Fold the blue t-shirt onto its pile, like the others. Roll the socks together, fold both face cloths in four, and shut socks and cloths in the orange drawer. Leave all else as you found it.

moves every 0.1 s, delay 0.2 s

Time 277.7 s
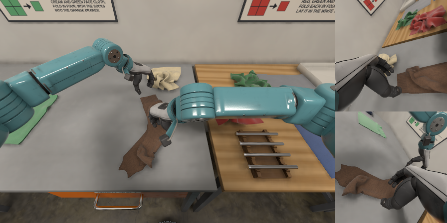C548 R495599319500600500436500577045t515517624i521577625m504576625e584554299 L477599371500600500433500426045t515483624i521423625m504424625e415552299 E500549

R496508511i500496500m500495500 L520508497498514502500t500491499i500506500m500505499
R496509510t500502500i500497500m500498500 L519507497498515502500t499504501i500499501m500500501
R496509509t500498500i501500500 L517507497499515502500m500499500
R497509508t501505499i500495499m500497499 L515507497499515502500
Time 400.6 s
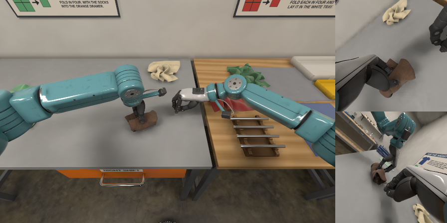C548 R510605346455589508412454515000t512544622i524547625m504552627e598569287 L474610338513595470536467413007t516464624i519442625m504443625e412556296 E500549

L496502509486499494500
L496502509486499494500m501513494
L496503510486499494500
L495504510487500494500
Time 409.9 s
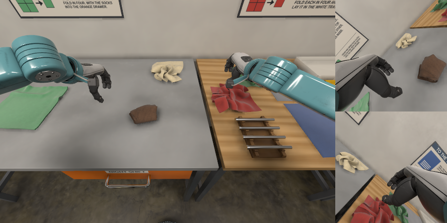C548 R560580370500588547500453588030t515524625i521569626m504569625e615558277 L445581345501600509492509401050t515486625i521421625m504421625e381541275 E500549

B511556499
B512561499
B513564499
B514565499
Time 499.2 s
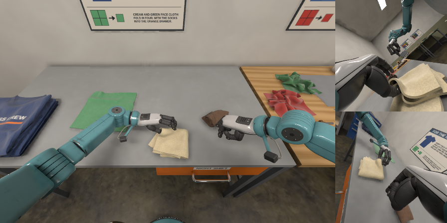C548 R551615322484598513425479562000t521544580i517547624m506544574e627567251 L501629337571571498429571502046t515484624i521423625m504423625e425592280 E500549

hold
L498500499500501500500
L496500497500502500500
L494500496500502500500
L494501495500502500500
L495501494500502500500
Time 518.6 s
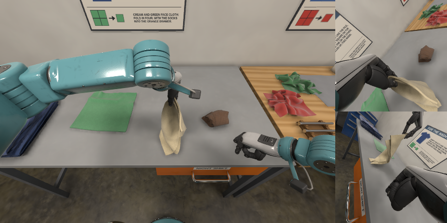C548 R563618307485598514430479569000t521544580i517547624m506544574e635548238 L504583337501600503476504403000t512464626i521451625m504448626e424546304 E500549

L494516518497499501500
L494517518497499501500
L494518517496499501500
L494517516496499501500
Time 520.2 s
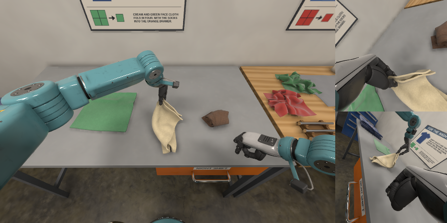C548 R563618307485598514430479569000t521544580i517547624m506544574e635548238 L494611364497599483479483404000t512464626i521451625m504448626e433556303 E500549

hold
hold
hold
L500500499499500500500
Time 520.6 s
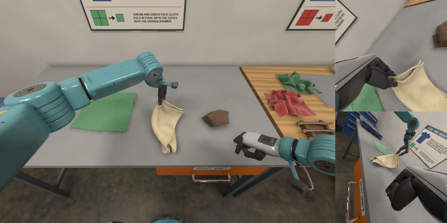C548 R563618307485598514430479569000t521544580i517547624m506544574e635548238 L494612365497599484479483404000t512464626i521451625m504448626e433556303 E500549

hold
hold
hold
hold
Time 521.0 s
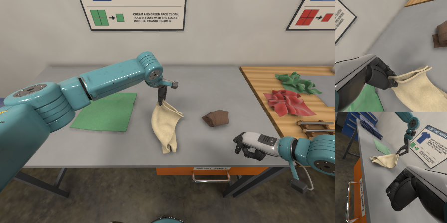C548 R563618307485598514430479569000t521544580i517547624m506544574e635548238 L493612365497598483479483404000t512464626i521451625m504448626e433556303 E500549

hold
hold
hold
Rt500501501i500503501
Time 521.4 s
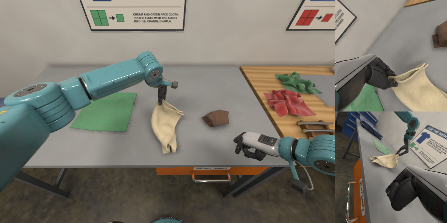C548 R563618307485598514430479569000t521544580i517547624m506544574e635548238 L494612365497598483479483404000t512464626i521451625m504448626e433556303 E500549

Rt499499516i499516504m500500509
Rt497484536i500535504m499507529
Rt495455541i501544501m498534546
Rt496450526i504540496m499555538
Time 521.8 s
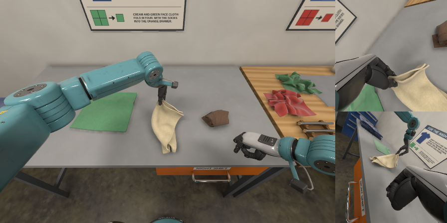C548 R563618307485598514430479569000t520542598i516564628m506544587e635548238 L494612365497598483479483404000t512464626i521451625m504448626e433556303 E500549

Rt497460507i504525496m499548520
Rt499481498i503514496m500526504
Rm500514500
hold
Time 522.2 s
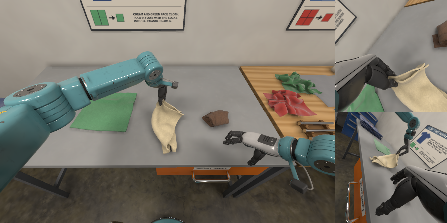C548 R563618307485598514430479569091t516492624i520600626m504596626e635548238 L494612365497598483479483404000t512464626i521451625m504448626e433556303 E500549

hold
R498497506498502501500t500505501i500498500m500493500
R495495513496504503500t500511501i500492500m500489500
R491493519493505506500t500513501i500492500m500489500
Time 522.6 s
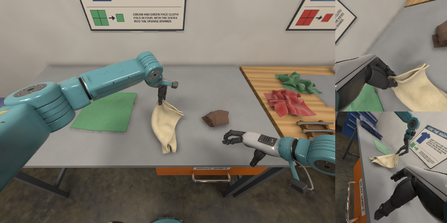C548 R563618307485598514430480569096t515488623i521601626m504605626e635548238 L494612365497598483479483404000t512464626i521451625m504448626e433556303 E500549

R489492522492505507500t500512500i500494499m500489500
R488491524491505507500t500511500i500493499m500488500
R487492524491506507500t499512500i500492499m500488500
R487493523491506507500t500512500i500490500m500488500
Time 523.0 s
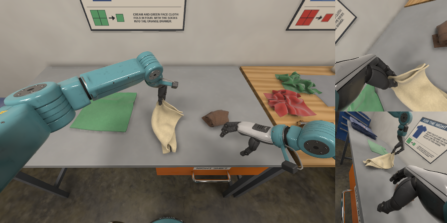C548 R559615315478597505437482576072t516504625i521591626m504590626e633556242 L494612365497598483479483404000t512464626i521451625m504448626e433556303 E500549

R487494523491506507500t500510500i500489500m500495500
R487496522491506507500t500502500i500495500m500494500
R487497521491506508500t500502500i501495500e487513521
R487497521491506508500m500498500
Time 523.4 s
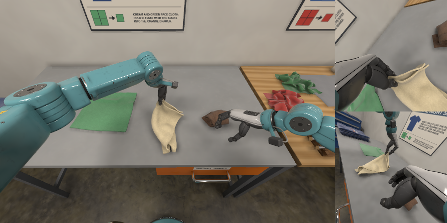C548 R552611326466594493447487584046t515517625i521578626m504578626e626568253 L494611365497598483479483404000t512464626i521451625m504448626e433556303 E500549

R487497521492506507500t501513498i500490499m500496499
R486499519492506507500t500501500i500499500m500499500
R487500519492506507500t500499500i500501500
R487501518493506507500
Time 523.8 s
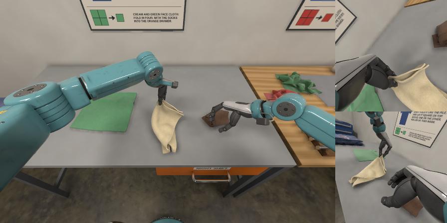C548 R546610334455588484455493589034t516523624i521571625m504573625e620573261 L494611365497598483479483404000t512464626i521451625m504448626e433556303 E500549

R487502517494507508500
R486503517495507508500
R486503517495507508500
R486505516495507508500
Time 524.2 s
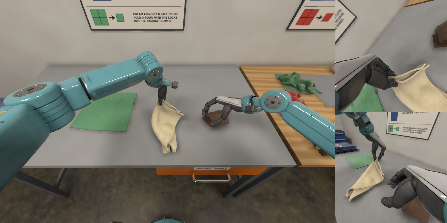C548 R540611341444580480464498593040t515519624i521574625m504574626e614577267 L494611365497598483479483404000t512464626i521451625m504448626e433556303 E500549

R486506515496507508500
R486508514496507508500
R485509514495507508500
R485510514495507508500
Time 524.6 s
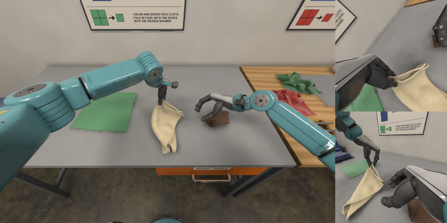C548 R533613348433571481474501596040t515519624i521574625m504574626e608581271 L494611365497598483479483404000t512464626i521451625m504448626e433556303 E500549

R485510514496507507500
R485511513496508507500
R485512511495507508500
R488511509496506506500
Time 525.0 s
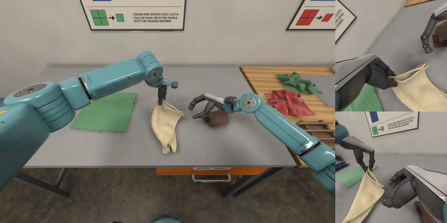C548 R527616353424563483482505598040t515519624i521574625m504574626e602585273 L494611365497598483479483404000t512464626i521451625m504448626e433556303 E500549

R492507506498504504500
R496504503499502502500
hold
hold
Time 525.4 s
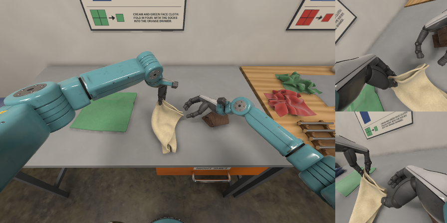C548 R523620357418556486489509599040t515519624i521574625m504574626e596588274 L494611365497598483479483404000t512464626i521451625m504448626e433556303 E500549

hold
R497502500t500505500i500495500m500494500
R493504501
R489506502i500495500m500494500
R487507502t500504500i500495500m500494500
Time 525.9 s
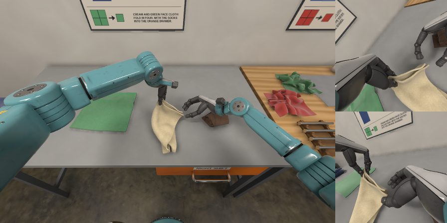C548 R521621357418556486489509599033t515522624i521571626m505570626e595589275 L494611365497598483479483404000t512464626i521451625m504448626e433556303 E500549

R486508502t500504500i500495500m500494500
R486508502t500504500i500494500m500494500
R488506501t500504500i500494500m500494500
R492504501t500504500i500494500m500494500
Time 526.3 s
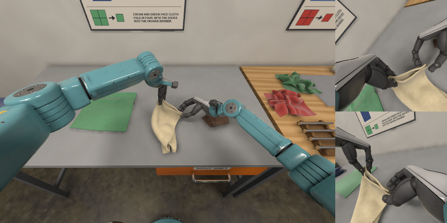C548 R515624358418556486489509599022t516527624i521565626m505563626e590590276 L494611365497598483479483404000t512464626i521451625m504448626e433556303 E500549

R496502500t500505500i500494500m500494500
Rt500505500i500494500m500494500
R500500500t499505500i500494500m500494500
Rt499505500i500494500m500494500
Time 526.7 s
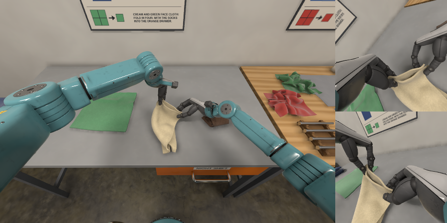C548 R513625358418556486489509599010t516532624i521557626m505555626e588591277 L494611365497598483479483404000t512464626i521451625m504448626e433556303 E500549

Rt500505500i500493499m500493499
Rt500507500i500492499
Rt500510497i499492497m500495497
Rt502527490i497482493m500489494
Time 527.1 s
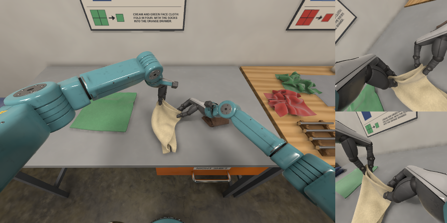C548 R513625358418556486489509599005t515533626i522553626m504551627e588591277 L494611365497598483479483404000t512464626i521451625m504448626e433556303 E500549

Rt505540481i496474487m501483491
Rt505545477i495474486m502482490
hold
Ri495474485m502482489
